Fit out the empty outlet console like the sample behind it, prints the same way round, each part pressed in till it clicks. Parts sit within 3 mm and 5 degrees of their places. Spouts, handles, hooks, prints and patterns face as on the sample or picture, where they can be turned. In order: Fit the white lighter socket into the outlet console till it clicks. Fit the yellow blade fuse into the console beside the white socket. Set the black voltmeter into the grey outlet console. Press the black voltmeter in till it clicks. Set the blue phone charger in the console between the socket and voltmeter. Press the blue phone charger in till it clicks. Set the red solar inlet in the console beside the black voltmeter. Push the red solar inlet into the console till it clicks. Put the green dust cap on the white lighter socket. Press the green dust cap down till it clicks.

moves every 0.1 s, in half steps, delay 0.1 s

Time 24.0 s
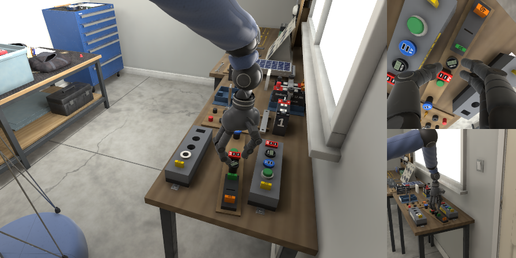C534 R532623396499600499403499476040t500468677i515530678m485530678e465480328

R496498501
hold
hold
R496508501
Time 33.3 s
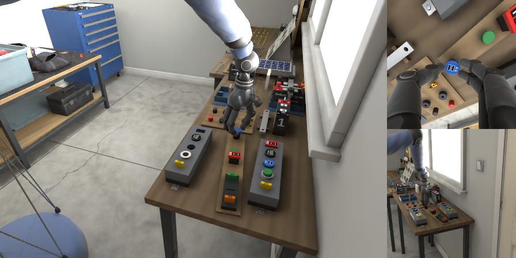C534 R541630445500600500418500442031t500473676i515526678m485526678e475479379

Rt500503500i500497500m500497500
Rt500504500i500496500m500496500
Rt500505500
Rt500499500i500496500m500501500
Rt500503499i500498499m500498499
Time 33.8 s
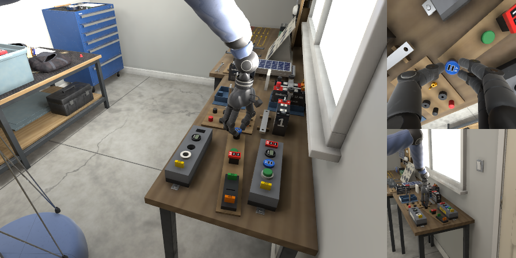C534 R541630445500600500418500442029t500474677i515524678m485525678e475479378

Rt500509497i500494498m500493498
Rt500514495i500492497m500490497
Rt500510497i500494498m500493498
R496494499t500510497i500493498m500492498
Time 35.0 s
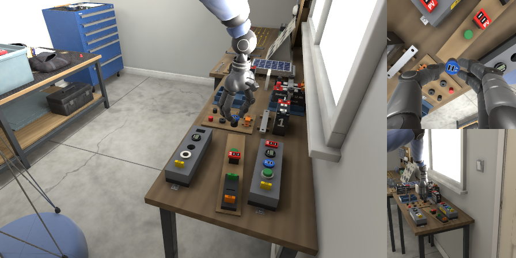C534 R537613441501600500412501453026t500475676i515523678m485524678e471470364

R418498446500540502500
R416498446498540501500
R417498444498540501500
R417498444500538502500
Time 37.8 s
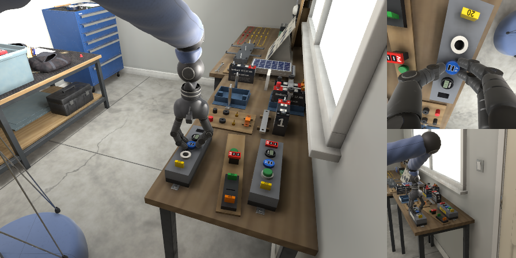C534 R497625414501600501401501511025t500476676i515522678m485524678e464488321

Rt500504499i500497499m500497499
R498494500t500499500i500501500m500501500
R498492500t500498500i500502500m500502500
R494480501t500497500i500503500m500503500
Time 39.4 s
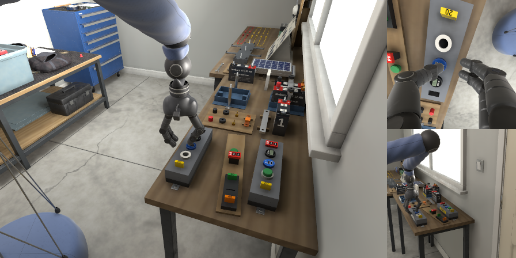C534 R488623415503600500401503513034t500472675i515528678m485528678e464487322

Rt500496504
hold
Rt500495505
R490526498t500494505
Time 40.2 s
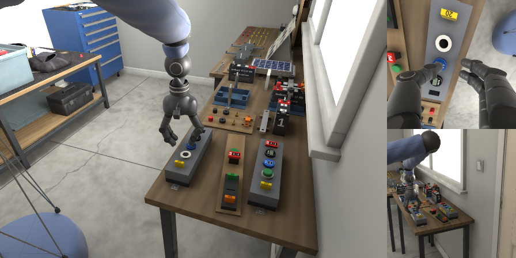C534 R488622415502600500401502513039t500468678i515529678m485529678e464487321

R560456487500502502500t500499498
R583482486t500504498
R594498485500502500500t500504498
R596500483500504500500
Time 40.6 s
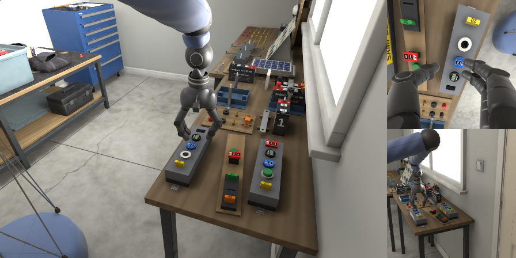C534 R502615412500600500401500514052t500461678i515535678m485535678e463484321

R595500481t500501499
R592500482500504498500
R584512484
R571526488501502496500
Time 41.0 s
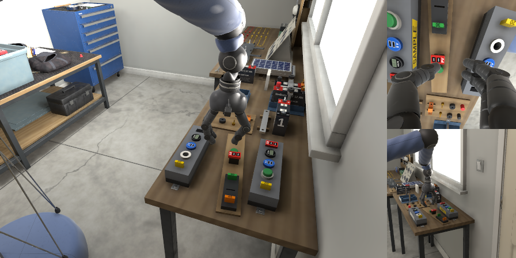C534 R523616409499600500401499517050t500463676i515535678m485535678e466481329

R541534493e518522529
R513534497500502498500e513524515
R497522497e508518508
hold
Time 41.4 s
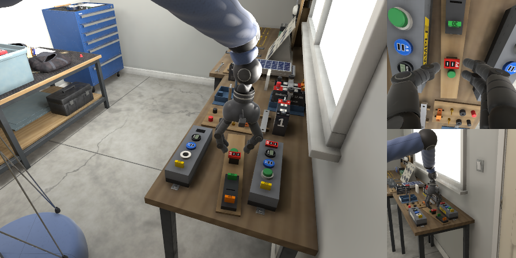C534 R534624407499600500402499518050t500463676i515535678m485535678e469484335

hold
hold
R498512501499500498500
R498524501t500502500i500498500m500498500
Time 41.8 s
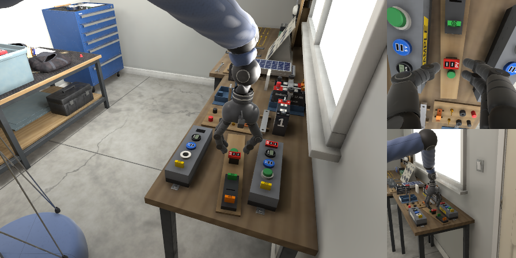C534 R534624407500600500402500518050t500463676i515535678m485535678e469484334

R498526501t500503499i500497499m500497499
R498520500t500502500i500498500m500498500
R496510499t500504499i500497499m500496499
Rt500499500i500501500m500500501
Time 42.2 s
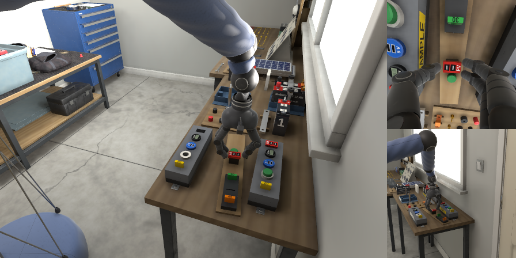C534 R534630408500600500402500518045t500465676i515533678m485533678e470486337

R496496499t500500501i500500501
Ri500501501m500501500
Rt500503501i500497501m500495500
Rt500505500i500495500m500494500
Rt500506500i500494500m500495500
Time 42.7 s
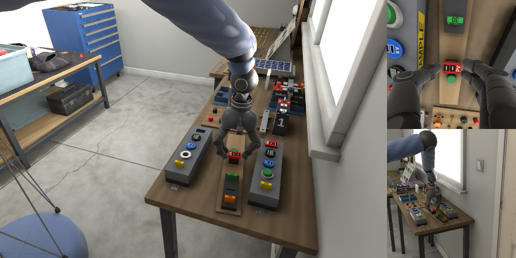C534 R534630408500600500402501518044t500466677i515533678m485532678e470486337

Rt500501500i500494500m500499500
Rt500506498i500496498m500495498
Rt500511496i500492497m500491497
R498494500t500517494i500489496m500488496
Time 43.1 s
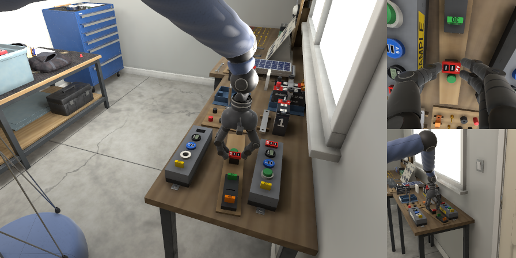C534 R534630408500600500402501518039t500468677i515529679m485529678e470486337

R498482500t500516495
R496464499
R493440503500502500500m500488497
R488424509500504500500
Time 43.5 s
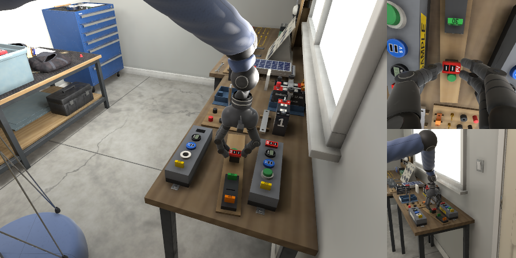C534 R534629407500600500402501518037t500470676i515529678m485529678e469485336

R470434530500506500500
R451454550500508500500e501488513
R440476564500508500500
R436492565500508502500
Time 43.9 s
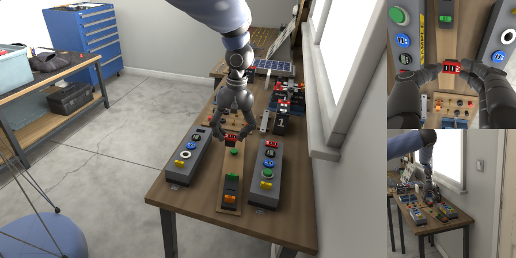C534 R528614414501600500403501522037t500470676i515529678m485529678e467480334

R435496569500508502500
R435496569500508500500
R436496565502508500500
R441496558501506502500
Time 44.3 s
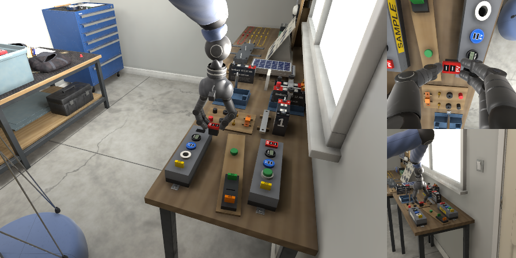C534 R516614427501600500404501528037t500470676i515529678m485529678e469476342

R455506543501504502500
R473512529e510512521
R487508511e507516506
hold
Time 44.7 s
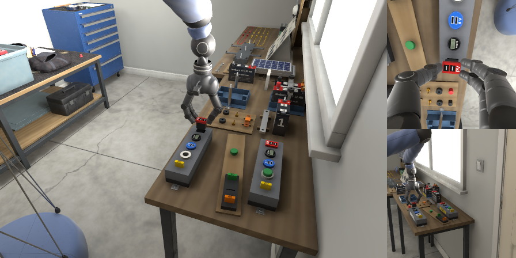C534 R505616438500600500405500532037t500470676i515529678m485529678e470475349

R498496500
hold
hold
R498504500500498500500
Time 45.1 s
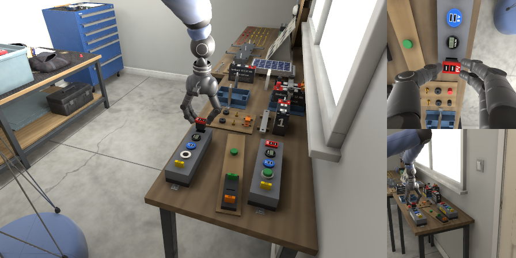C534 R504616439500600500405500532037t500470676i515529678m485529678e471476349

R498514501500494500500
R498520501
R498520500
R496520499500500498500
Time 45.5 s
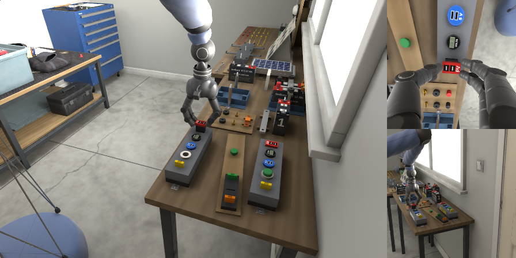C534 R505620439500600500404500529037t500470676i515529678m485529678e471477350

R496520499
R496512499
hold
hold
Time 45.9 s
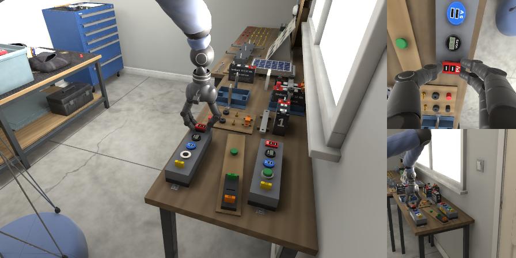C534 R504623439501600500404500529037t500470676i515529678m485529678e472479351

hold
R498498500t500511497i500491498m500491498
R498496500t500504499i500497499m500497499
R498494500t500499500i500501500m500501500
R498492500t500498500i500502500m500502500
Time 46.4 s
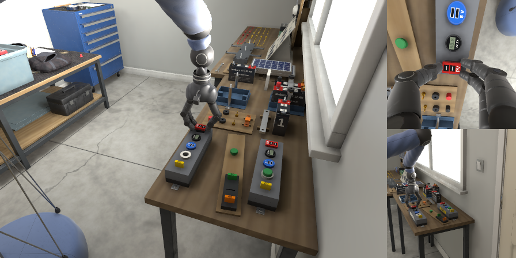C534 R504623439500600500404500529038t500469676i515530678m485529678e472479351

R498480500t500497500i500503500m500503500
R502470499500502500500
R514474493t500498500m500503500
R525486487500502500500i500501500
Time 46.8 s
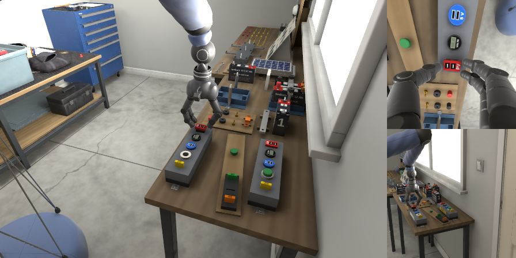C534 R506620439500600501405500530044t500466676i515533678m485532678e471477350

R532494487t500499500i500501500
R529498490498502500500t500499500
R514506493
R500512498
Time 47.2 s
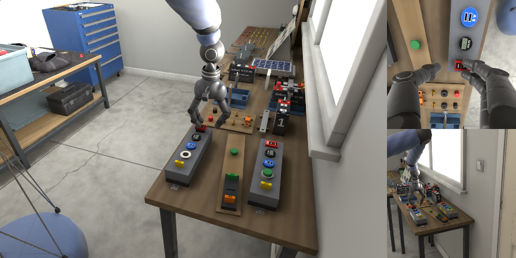C534 R512619436500600500405500531046t500465676i515534678m485534678e471477350

R494514499
R495522497
R497528497i500502501m500502501
R499532496i500503502
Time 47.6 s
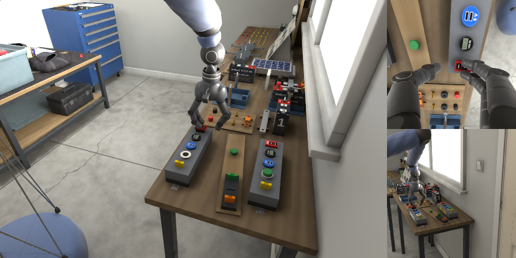C534 R512621436500600500405500531044t500465676i515532677m485532677e472478351

R499538496i500505503m500504502
R497530497m500504502
Ri500504503m500504503
R497526495i500505503
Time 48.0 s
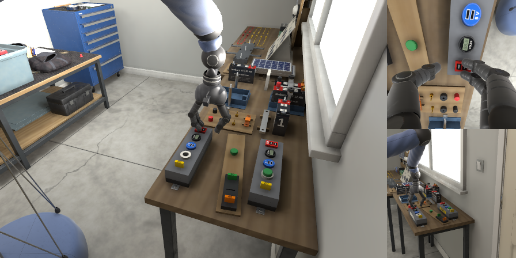C534 R512624437498600501405498531045t500465676i515532676m485532676e472479352

Rm500505503
Ri500507504m500506504
R499522496
R497500495i500507504m500507504
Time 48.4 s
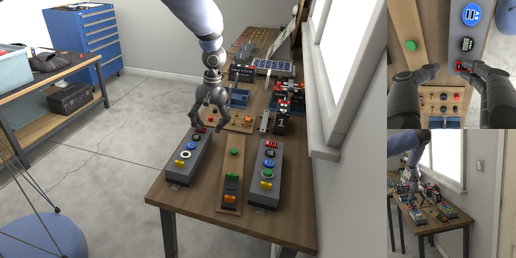C534 R512623437497600501405497531045t500465676i515532677m485532677e472479352

R499476494t500504500i500501502m500500502e495498485
R517458479i500495500m500494500e492494473
R539448464t500504500i500491498
R559466448t500504500i500492499m500492499
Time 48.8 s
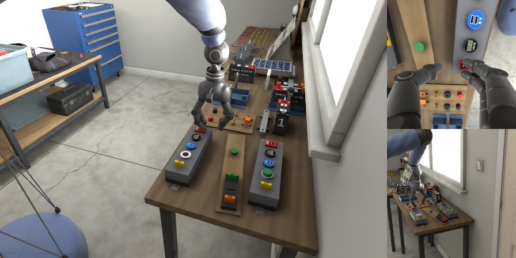C534 R516618433500600500405500531042t500468676i515532679m485532679e471479348

R573492441500502498500t500502500i500497499m500497499
R575514443t500506499i500495499m500494498
R567528450t500501500i500498500m500497499
R540536468499502498500t500506499i500495499m500494499
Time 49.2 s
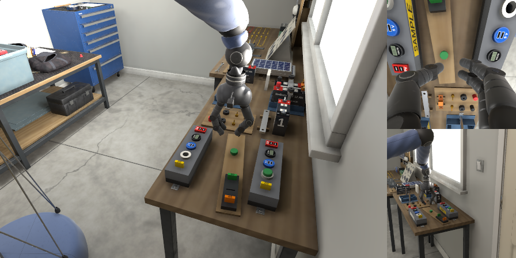C534 R532618421500600501405500532031t500472676i515526678m485525678e470479344

R511536486t500499501i500501501m500502501
R499520498
R496504499t500498501
Ri500501500
